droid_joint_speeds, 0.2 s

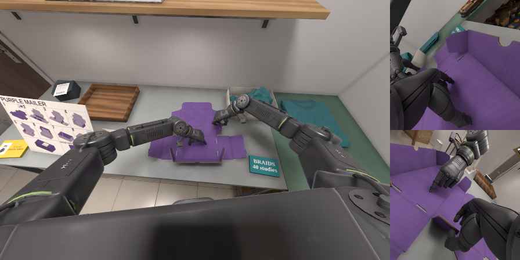R joints 48 39 -64 70 98 -59 -72, 530 -184 47, 1 2 -100, 12 99 2, 10, tips 14 21 91, 15 51 92, 5 37 63, -8 34 56, -17 33 50. L joints 55 18 -91 78 83 -41 -41, 442 -54 13, 0 0 -100, 3 100 1, 53, tips 13 4 104, 13 -85 105, 5 -37 63, -8 -34 56, -18 -33 50. Torso joints 806. Base. Head -6 57. Camera 121 -7 662, 54 -5 -84, -10 -100 0

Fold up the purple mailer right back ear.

[0.03, -0.02, -0.03, 0.02, -0.07, 0.01, 0.09, 0.94, -0.002, 0.016, 0.000, -0.002, -0.005, 0.001, 0.000, 0.000, 0.000, 0.000, 0.000, 0.000, 0.000, 0.000, 0.000, 0.00, 0.00, 0.00, 0.00, 0.00, 0.00, 0.00, 0.53, 0.000, 0.000, 0.000, -0.006, 0.001, -0.001, 0.000, 0.000, 0.000, 0.000, 0.000, 0.000, 0.000, 0.000, 0.000, 0.000, 0.000, 0.000, 0.00, 0.00, 0.00]
